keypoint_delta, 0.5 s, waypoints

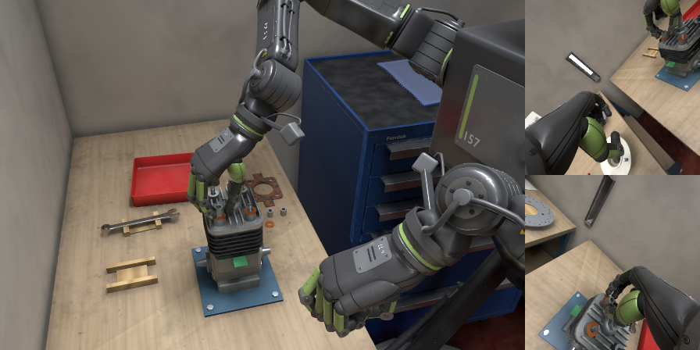R -74 500 620, -1 100 1, -92 -1 -40, 17, tips 15 31 124, 23 63 125, 7 62 125, -10 41 66, -21 39 59. L 100 473 369, 0 100 -1, 100 0 -1, 18, tips 17 -23 106, 17 -70 108, 6 -44 74, -10 -40 66, -21 -39 60. Base. Camera 706, 0 57 82, 100 0 0

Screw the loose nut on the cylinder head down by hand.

R495500496491498531523503486t500500500i500501499m500500500l500500499 L500500500504499500495499500t500501500i500500500m500500500l500500500 B500500499
